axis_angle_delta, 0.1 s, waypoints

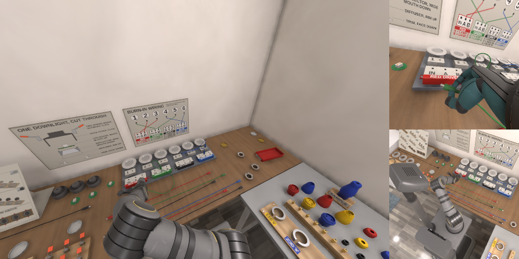R 541 247 52, 31 41 -86, 85 -52 6, 1, tips 15 28 90, 16 47 91, 6 37 53. Base. Camera 20 123 756, 75 -34 -57, -42 -91 0

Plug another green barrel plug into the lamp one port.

position: 0.3 0.1 2.4; rotation: -0.76 -0.28 0.59 12.8; gripper: 0.0; thumb: 0.1 0.7 -0.3; index: 0.1 -0.8 -0.4; middle: 0.0 0.0 0.0
base: 0.0 -0.1 0.0
